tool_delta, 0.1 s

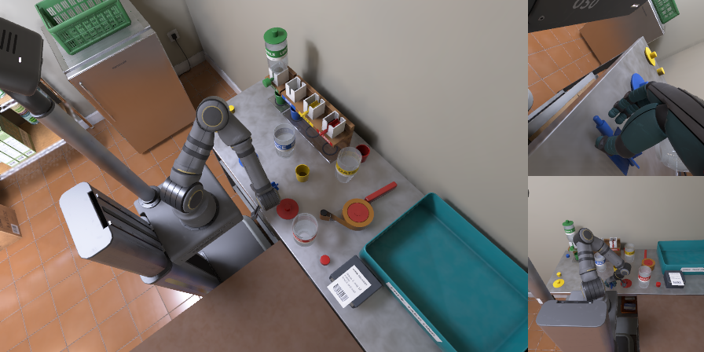R -133 1051 452, 15 98 11, -58 0 81, 30, tips 13 18 104, 17 60 105, 3 61 105. Base. Camera 1082, -11 89 45, 99 12 0

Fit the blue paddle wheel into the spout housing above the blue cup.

R503500508500500500501t500500500i500500500m500500500 B500500500
